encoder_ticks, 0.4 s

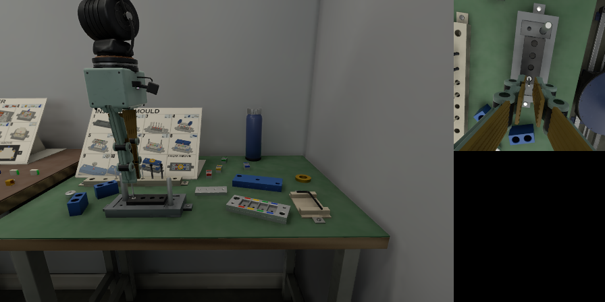R joints 24 41 122 0 18 67, 618 -261 885, 0 0 -100, -100 2 0, 14. Torso joints 167. Base. Camera 97 -494 1089, 96 -1 -28, -1 -100 -1
2320,2511,3432,2051,2248,2808,14,167,0,0,2048

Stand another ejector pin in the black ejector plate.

2275,2484,3386,2049,2325,2855,17,166,0,0,2048
